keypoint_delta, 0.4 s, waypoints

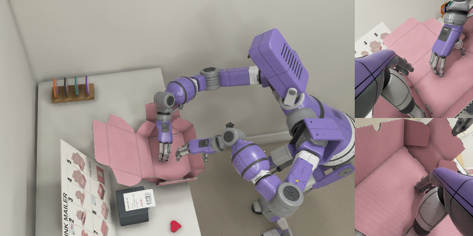R -49 1545 1139, -21 98 -6, 20 -2 -98, 96, tips 15 -13 122, 21 103 125, 4 106 125, -12 107 121. L 72 1431 1015, -22 97 5, 97 23 -7, 96, tips 15 10 124, 21 -103 125, 4 -103 125, -13 -104 121. Base. Camera 1559, 1 76 65, 100 -1 0

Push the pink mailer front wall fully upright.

R498511501504501493501502509t503506501i501489503m500500500r500500500 L510571527495500520496498480t500500500m500500500r500500500 B500500500
